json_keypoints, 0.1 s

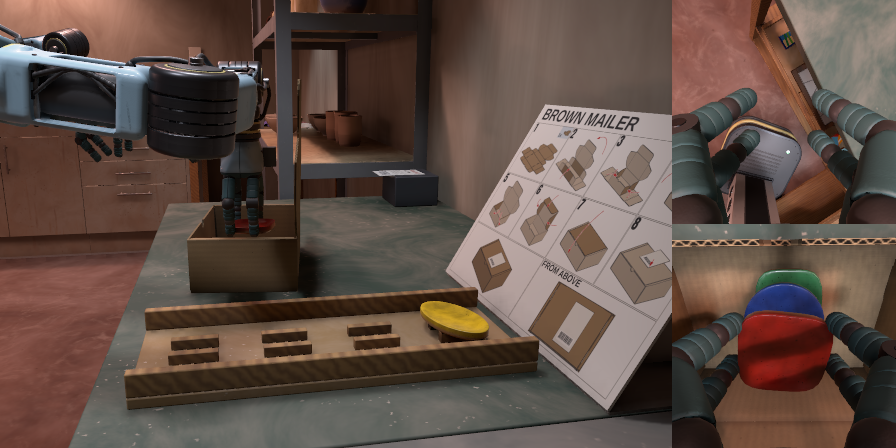R 449 -248 77, 0 0 -100, 68 73 0, 58, tips 19 -36 130, 19 38 131, -19 40 131, -19 -42 131. L 454 218 155, 30 -9 -95, 41 -89 21, 39, tips 18 28 131, 19 -27 131, -19 -28 131, -19 28 131. Base. Camera -124 -1017 306, 69 68 -24, 70 -71 0
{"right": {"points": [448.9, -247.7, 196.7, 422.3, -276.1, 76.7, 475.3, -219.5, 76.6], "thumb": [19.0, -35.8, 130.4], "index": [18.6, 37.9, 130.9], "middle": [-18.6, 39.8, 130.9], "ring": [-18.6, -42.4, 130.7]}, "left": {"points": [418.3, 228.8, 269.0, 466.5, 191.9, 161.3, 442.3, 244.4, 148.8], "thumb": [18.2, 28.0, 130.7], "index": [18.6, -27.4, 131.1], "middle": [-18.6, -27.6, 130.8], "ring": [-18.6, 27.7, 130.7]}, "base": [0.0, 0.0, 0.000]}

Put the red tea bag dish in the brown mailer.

{"right": {"points": [447.2, -246.6, 162.9, 426.0, -269.5, 42.9, 468.7, -223.9, 42.9], "thumb": [18.8, -18.5, 127.5], "index": [18.6, 11.6, 125.2], "middle": [-18.6, 11.1, 125.1], "ring": [-18.6, -13.0, 125.9]}, "left": {"points": [418.3, 228.8, 269.0, 466.5, 191.7, 161.4, 442.2, 244.5, 148.8], "index": [18.6, -28.3, 130.6], "middle": [-18.6, -27.9, 130.3], "ring": [-18.6, 27.6, 130.8]}, "base": [0.0, 0.1, 0.000]}
